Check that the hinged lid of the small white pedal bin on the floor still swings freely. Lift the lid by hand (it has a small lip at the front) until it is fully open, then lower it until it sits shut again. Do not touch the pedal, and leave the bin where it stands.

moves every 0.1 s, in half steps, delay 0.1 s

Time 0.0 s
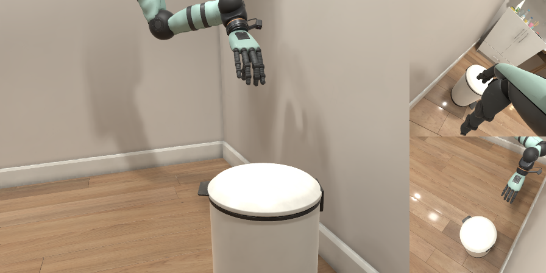C515 R532533503500600500524500403096t515488623i526605624m505606625r484606622l460602603e466491567

hold
B504498502
B513493506
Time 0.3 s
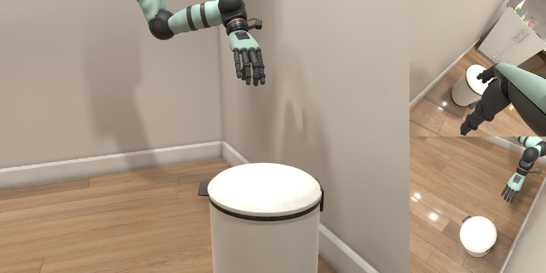C515 R532533503500600500524500403096t515488623i526605624m505606625r484606622l460602603e466491567

B525486512
B536479518
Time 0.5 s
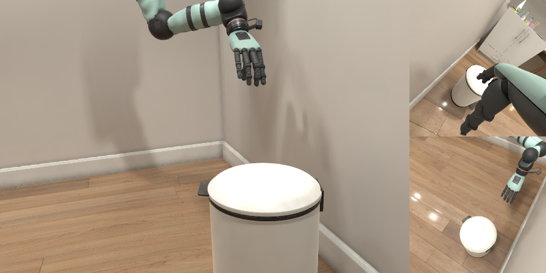C515 R532533502500600500525500403096t515488623i526605624m505606625r484606622l460602603e465491564

B544475522
B550472524
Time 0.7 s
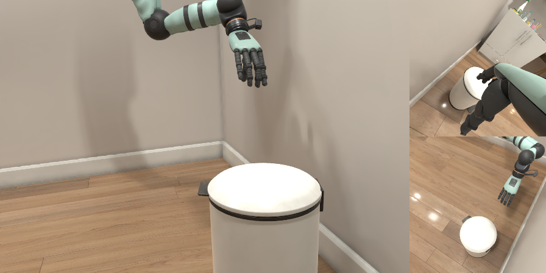C515 R531533496500600500528500404096t515488623i526605624m505606625r484606622l460602603e463491557

B551472524
B549473524
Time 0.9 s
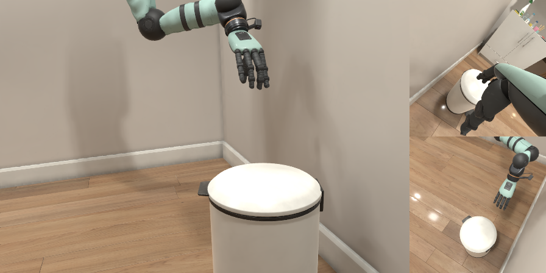C515 R531533485500600500532500405096t515488623i526605624m505606625r484606622l460602603e460491545

B543476521
B535480517
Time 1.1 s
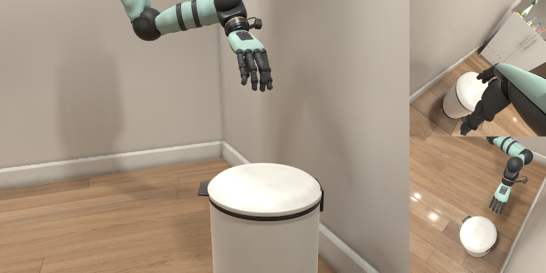C515 R531533476500600500536500407096t515488623i526605624m505606625r484606622l460602603e458491534

B524486512
B512493506
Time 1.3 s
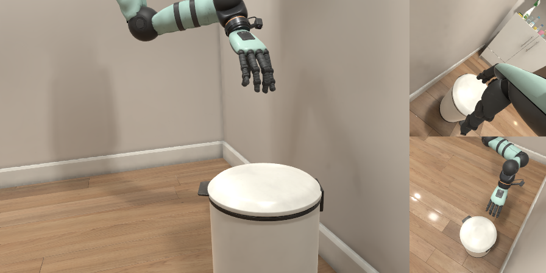C515 R531533470500600500538500407096t515488623i526605624m505606625r484606622l460602603e457491525

hold
hold
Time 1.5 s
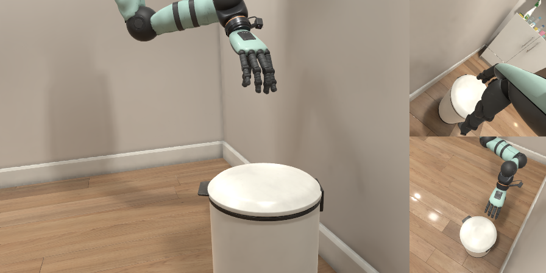C515 R531533468500600500539500408096t515488623i526605624m505606625r484606622l460602603e456491522

hold
hold
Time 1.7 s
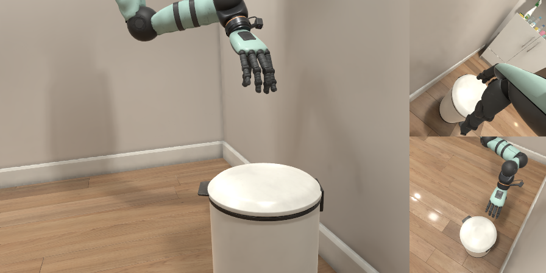C515 R531533469500600500539500408096t515488623i526605624m505606625r484606622l460602603e456491522

hold
hold
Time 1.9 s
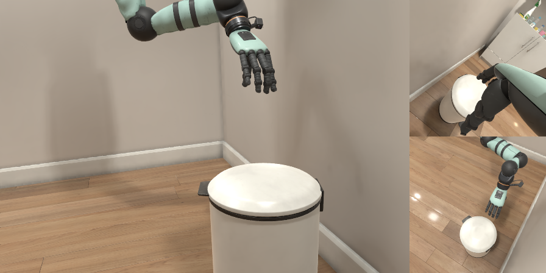C515 R531533469500600500538500408096t515488623i526605624m505606625r484606622l460602603e456491522

R500502500
R500512500e500512500
R500528500e500528500
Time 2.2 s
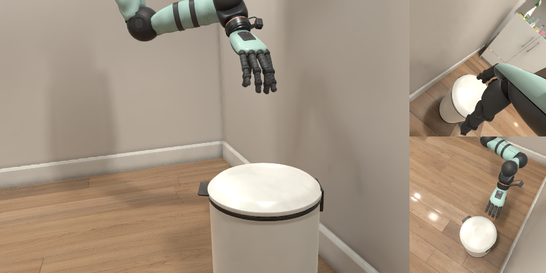C515 R531533469500600500538500408096t515488623i526605624m505606625r484606622l460602603e456491522

R500540500e500538500
R500540500e500540500
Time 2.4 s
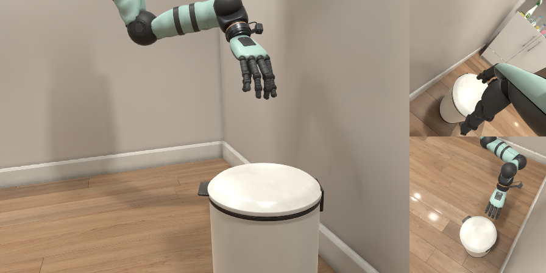C515 R531537469500600500538500408096t515488623i526605624m505606625r484606622l460602603e456494522

R500532500e503538500
R500518500e503522500
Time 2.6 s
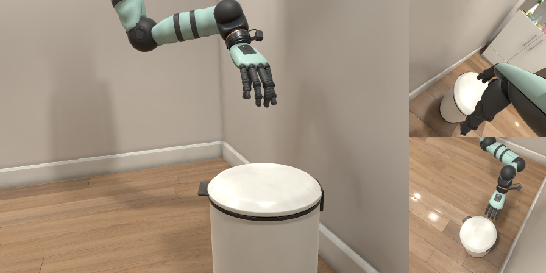C515 R531542469500600500538500408096t515488623i526605624m505606625r484606622l460602603e456499522

hold
hold
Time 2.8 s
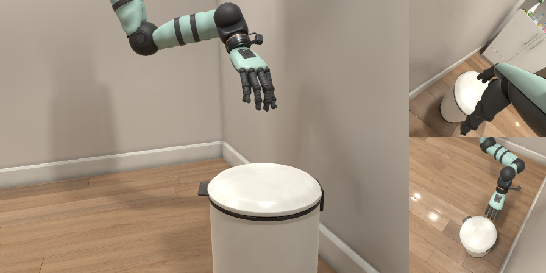C515 R531543469500600500538500408096t515488623i526605624m505606625r484606622l460602603e457502522

hold
hold
R486508492495498496500t500501500i500499500m500499500r500499500
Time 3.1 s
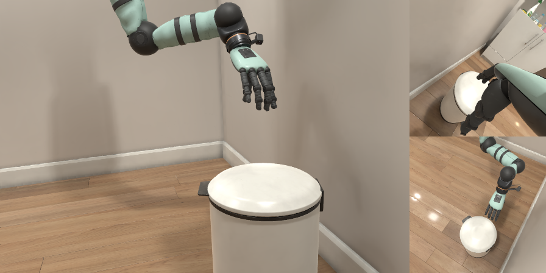C515 R531543469500600500538500408096t515488623i526605624m505606625r484606622l460602603e457501522

R470518483488496493500t500504501i500496501m500496500r500496500l501497502
R450528473482494491500t500507501i499493501m500493500r501493500l501495503
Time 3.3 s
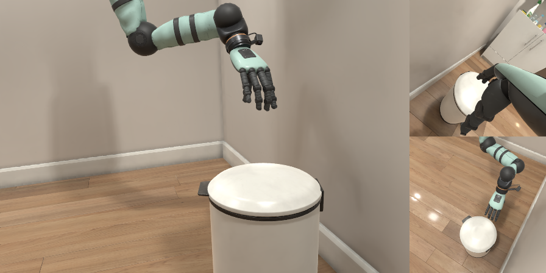C515 R531543468501600499539498408096t515488623i526605625m505606625r484606622l460602603e454502522

R442534467478490486500t500509501i499491501m500490500r501491500l502493504
R438540463473488482500t500510500i499490500m500489500r501490500l502492504
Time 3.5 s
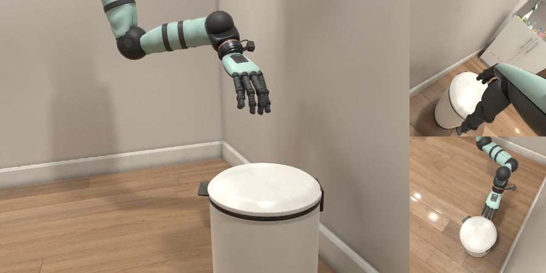C515 R525546465504600492541491409095t515492624i525601625m505602625r484602622l461599605e444505523

R432544461472490481500t500507500i499491500m500489500r501490500l502492503
R432546461472488481500t500510501i500496500m500498500r500495500l501496502
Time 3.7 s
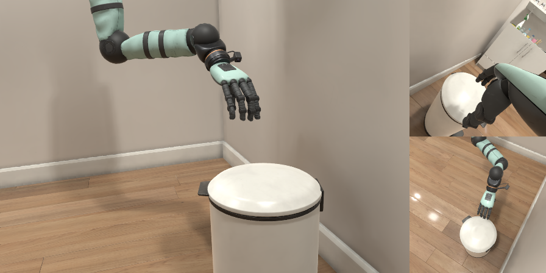C515 R519550460511598483544480413081t515499624i525594626m505595625r485595622l462594607e430507526

R434546461472488481500t500502500i500501500m500499500r500499500
R434550461470488480500t500502500i500499500m500498500r500498500l500501500
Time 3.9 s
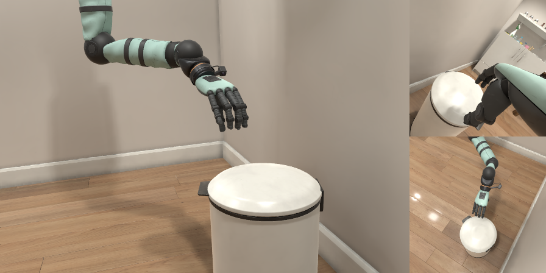C515 R512555455518595473546468417072t515503625i524590626m505590625r485590622l463588609e419506529

R436552462472488481500t500511500i500494500m500495500l500499500
R442548464475490484500t500500499i500500499m500499500r500499500
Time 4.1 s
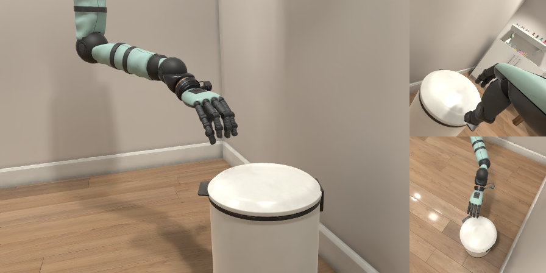C515 R505560450526590464547456424071t515505625i524591626m505591625r485590622l463590609e413505534

R451544466476490485500t500499500i500501500m500499500r500499500
R457544468478490486500t500495500i500501500m500501500
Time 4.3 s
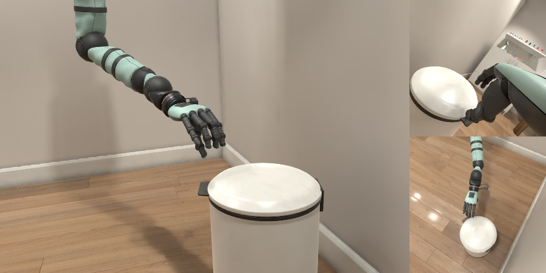C515 R499566446533584457547446430062t515511625i524587626m505588625r485589622l464586610e413505538

R460546470480492487500i500499500
R466546472480494487500t500499500
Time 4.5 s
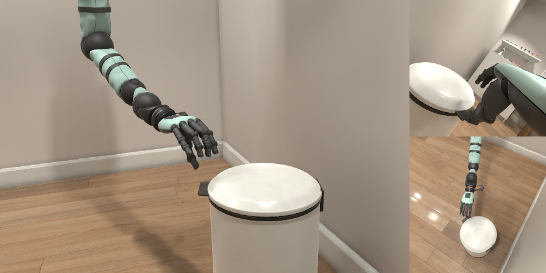C515 R494570442539578451547438437068t515506625i524589626m505588625r486588622l464585610e417505539

R478540479483494490500
R489530484489494492500
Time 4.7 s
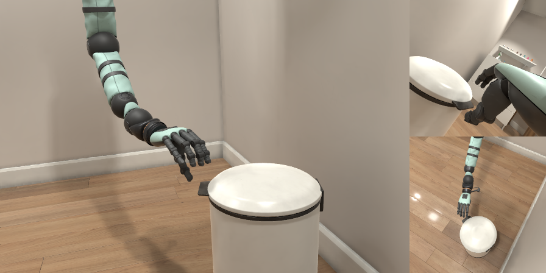C515 R490575439544572446545431444068t515506625i524588625m505589625r486588622l464585610e422506535

R497520490
R501510496498500499500
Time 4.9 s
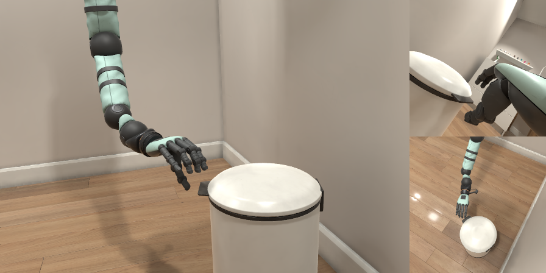C515 R489579437547568444544427448068t515505625i524588625m505589625r486588622l464585610e425507528

R502504501498500499500
hold
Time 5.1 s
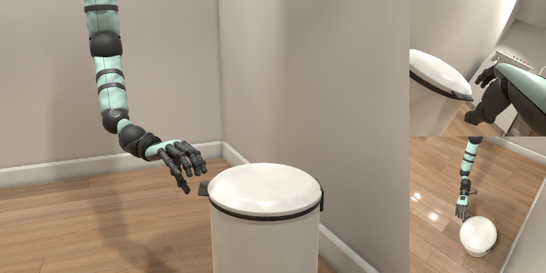C515 R489580436548567443543426449068t515505625i524588625m505589625r486588622l464585610e426507526

hold
hold
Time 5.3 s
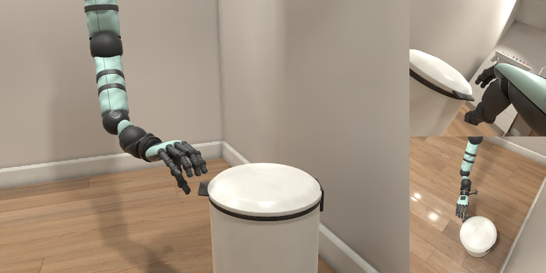C515 R489580437548567443543425449068t515505625i524588625m505589625r486588622l464585610e426507525

hold
hold
R502502501
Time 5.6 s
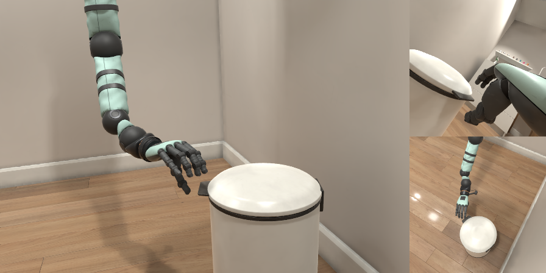C515 R489580437548567443543425449068t515505625i524588625m505589625r486588622l464585610e426507525

hold
hold
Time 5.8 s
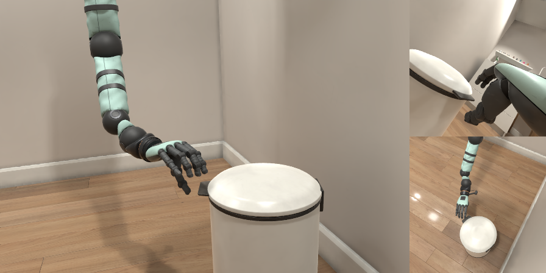C515 R489580437548567443543426449068t515505625i524588625m505589625r486588622l464585610e426507525

R499500502
hold
R500500500
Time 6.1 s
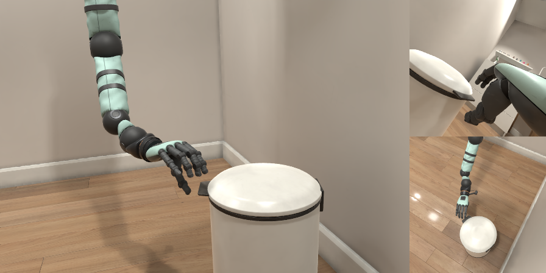C515 R489580437548567443543425449068t515505625i524588625m505589625r486588622l464585610e426507525

R508502496
R518506489
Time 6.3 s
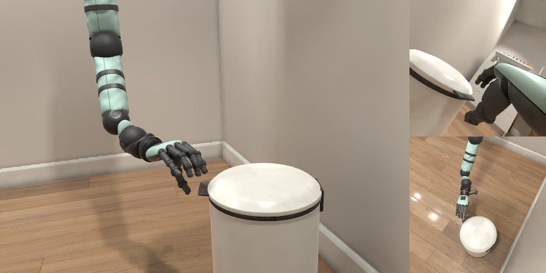C515 R489580437548567443543426449068t515505625i524588625m505589625r486588622l464585610e426507525

R526506485
R530506483
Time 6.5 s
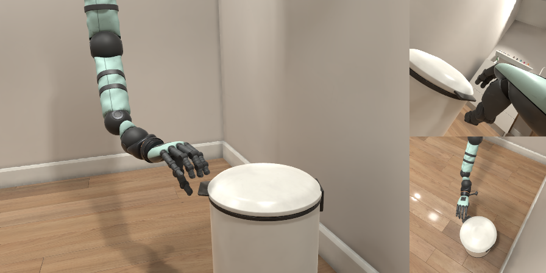C515 R491581436548567443543425449068t515505625i524588625m505589625r486588622l464585610e427507523

R526504485
R522504487i500499500
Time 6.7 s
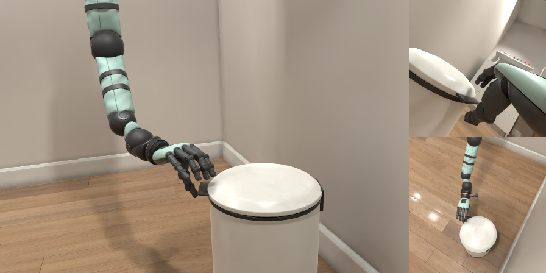C515 R494581435548567443543425449068t515505625i524588625m505589625r486588622l464585610e428506520

R516502492r500498500l500501499
R507498498t500504500i500497500m500499500r500495500l500500499
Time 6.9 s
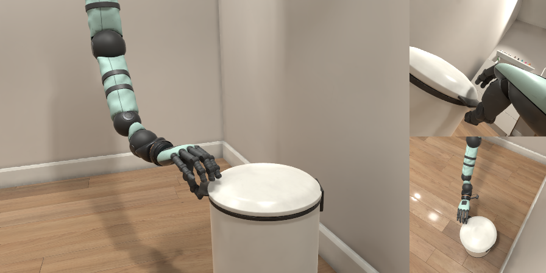C515 R497582433548567443543425449068t515505625i524588625m505589625r486588622l464585610e430506517

R502492501t500501500i500498500m500498500r500499500l499503499
R498484503t500499500i500496500m500495500r500497500l500501499
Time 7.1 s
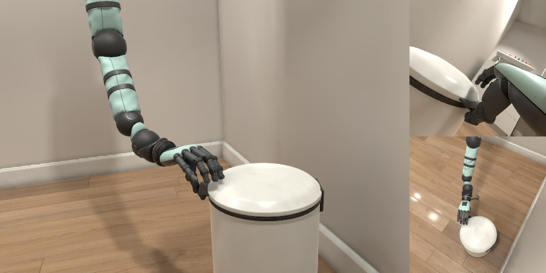C515 R498582432548567443543425449067t515506625i524587625m505589625r486586622l464583611e430506517

R498474503500498500500i500496500m500495500r500497500l500501498
R499468504500496500500i500496500m500495500r500496500
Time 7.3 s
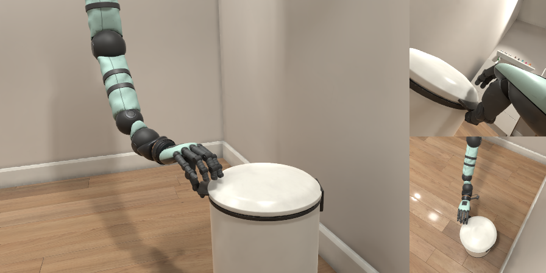C515 R498580432548567443543426449065t515506624i524585625m505586625r486585622l465583611e429506519

R503454502500492500500i500499500m500499500r500496500
R507436500500488500500t501505500i500499500r500496500l500498499
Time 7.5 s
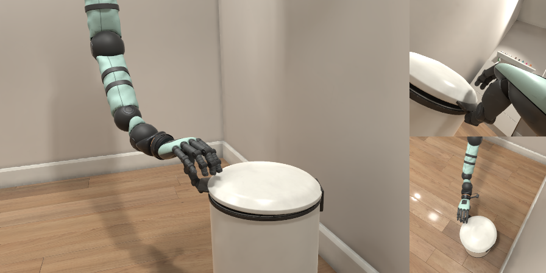C515 R498577433549567444544426450063t515504624i524582625m505583625r486582622l465582610e427507523

R513422500500484500500t501510500i500497500m500499500l501496500
R522412501500480500500t501512500i500495500
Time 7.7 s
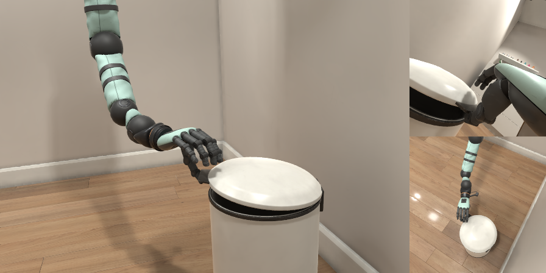C515 R498572433551567446546426451063t515504624i524582625m505583625r486581622l464583609e426507527

R531406498500474500500t500508500i500497500r500499500
R540406497500472500500t500506500i500498500
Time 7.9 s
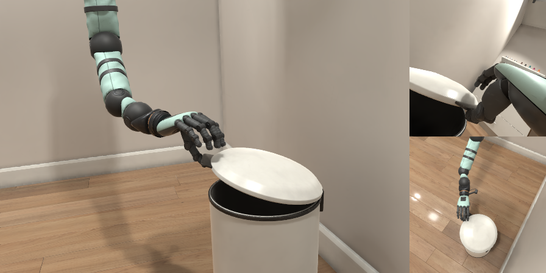C515 R501560434555567450550426455055t515511625i523579625m505582625r486579622l465579609e424507530

R552408494500470497500t500502500
R561414496500468497500t500504500
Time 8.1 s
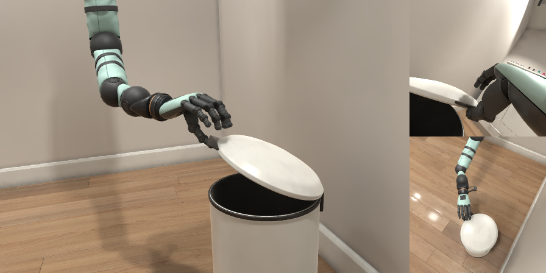C515 R506550434560567457555426461052t515513625i523578625m505582625r486578622l465579609e425507529

R570426493500468500500t500502500
R580438493500468500500t500503500
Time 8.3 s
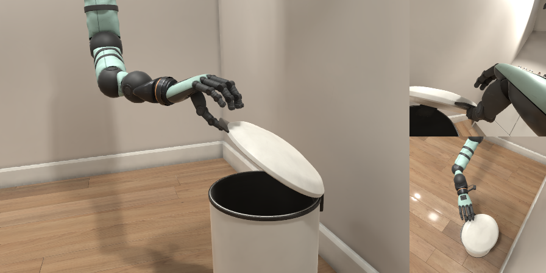C515 R512540434565567464559426468051t515513625i523577625m505582625r486578622l465579609e426507524

R586448492501470498500t500502500i500501500
R589460492501472498500t501501500
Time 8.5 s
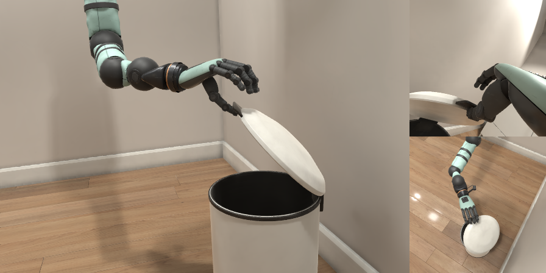C515 R521533433569567472563426476051t515514625i523577625m505582625r486578622l465579609e429506516

R593474493501472498500t501497500i500502500m500501500
R596480492500474500500t501506499i499494499m500493499r500497500l501497500
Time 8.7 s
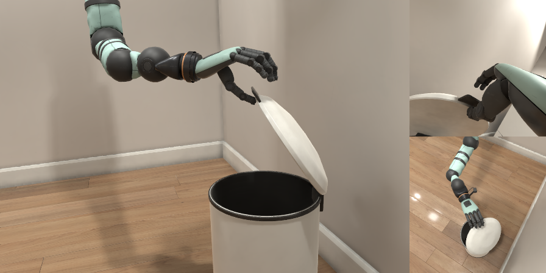C515 R531528433571567480565426482050t515515625i523578625m505582625r486578622l465579609e433504507

R592486491500480500500t500508499i499493499r501493500l501493500
R586492492500484500500t500508499
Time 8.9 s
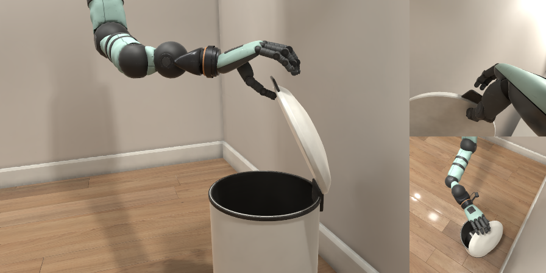C515 R542526432573567488566426489050t515514624i523577625m505580625r486577622l465578609e440501497

R575498494500490500500i500496500m500496500r501494500l501494500
R562500494t500503500i500497500m500497500r500495500l501495500
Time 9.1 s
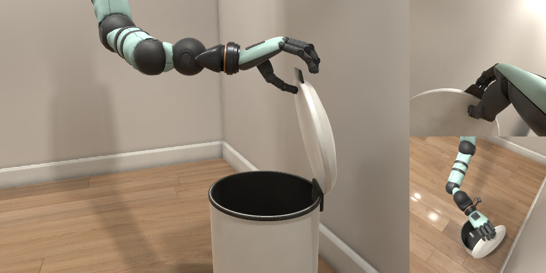C515 R551525432574567492567426493039t515520624i523572624m505575624r487572622l466573609e446496489

R545500496i500497500m500497500
R532500497500500500500t500503500i500497500m500497500r500496500l501497500
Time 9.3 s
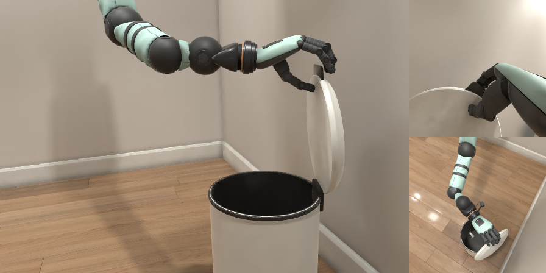C515 R559525431574567494567426495035t515522623i523570624m505573625r487569622l467570609e451493485

R522500497t500504500i500497500m500497500r500501500l500501500
R514500498i500497500m500497500r500497500l501497500
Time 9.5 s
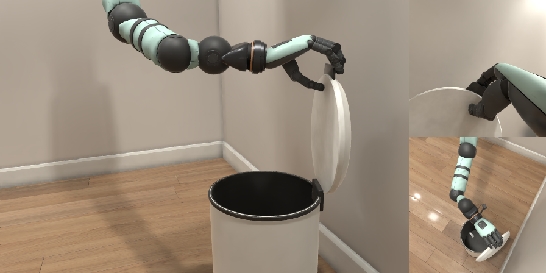C515 R563525431574567494567426495032t515523624i522568624m505571624r487567622l468568609e454491483

R507500500t500504499i500497500m500497500r500499500l500499500
Rt501505499i500496500m500497500r500495500l501495500
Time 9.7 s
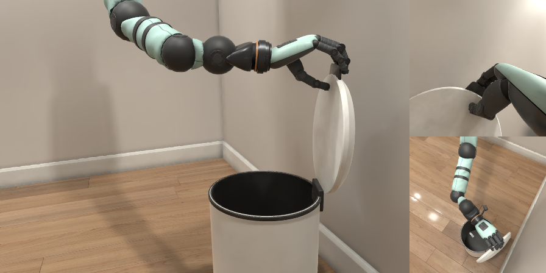C515 R564525431574567494567426495029t515524624i522567625m505569624r487567622l468568609e455490483

Rt501504499
Rt501505499m500498500r500497500
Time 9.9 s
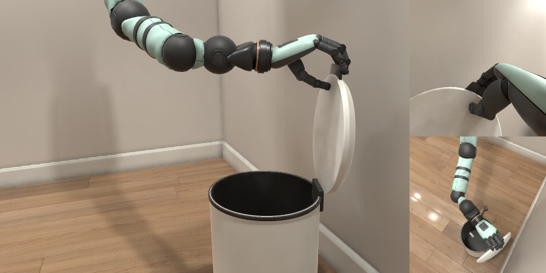C515 R565525431574567494567426495027t515525623i522566625m505567624r488564622l468565609e455490482

Ri500496499r500498500
R496502502l500498500
R490502503t500504500i500497500
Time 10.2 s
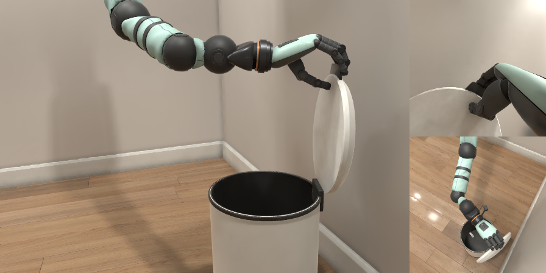C515 R565525431574567494567426495026t515525623i522565625m505566624r488562622l468564609e455490482

R480502503t500502500i500498500
R470502503l500498500
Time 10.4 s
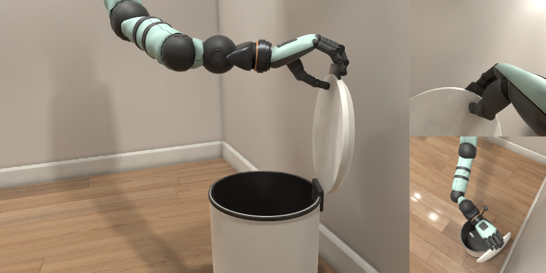C515 R564525431574567494567426495025t515525624i522565625m505566624r488562622l468564610e454491483

R458502506t500502500i500497500m500499501l500498500
R445502506501502498500t500501500l500497500
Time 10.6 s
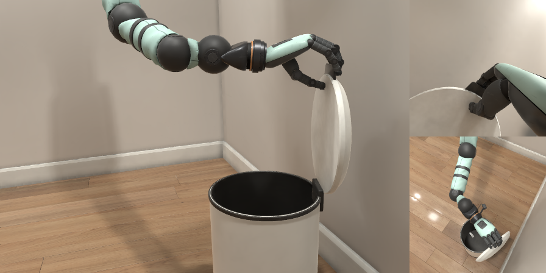C515 R561525431574567494567426495025t515525624i522565625m505566624r488562622l468564610e452492484

R431506508501506498500r500499500l501497500
R418508509500512500500t500500501i500503500m500502500r499506500l499505500
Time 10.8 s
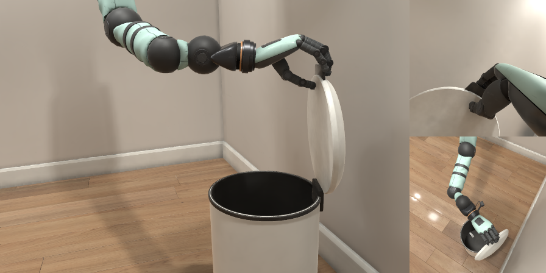C515 R555525431574567493567426494023t515527624i522564625m505565625r488561622l469563610e448495487

R410512510500518500500t500498501i501507500m500504500r499508500l498508500
R407516510500522500500t500501500i500503500m500501500r500504499l499506499
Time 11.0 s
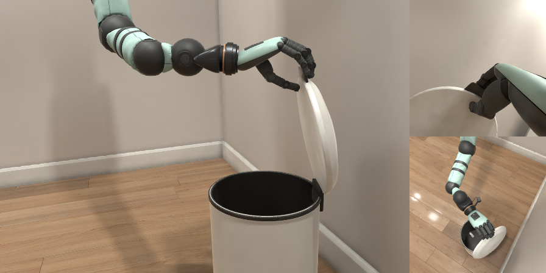C515 R546525432574567490566426491023t515526624i522563625m505565625r488563622l469563610e442499493

R408524509500526500500t500498500i500504500m500503500r500505499l499505500
R411532508500528500500t500499500i500501500m500501500r500502500l500501500
